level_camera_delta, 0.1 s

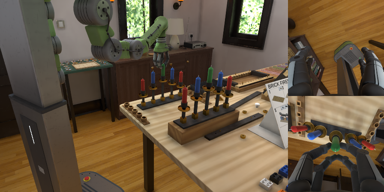R 102 350 1290, 0 100 1, -71 1 -71, 15, tips 19 -16 146, 18 15 146, -18 7 146, -18 -3 146. L -705 500 1294, 0 100 0, 99 0 15, 126, tips 18 74 147, 18 -74 147, -18 -74 147, -18 74 147. Base. Camera 599, -1 40 92, 100 2 0

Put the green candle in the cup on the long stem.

R501504500500500500485t500518491i500472486m500473484r500528482 L500500500500500500500 B500500500
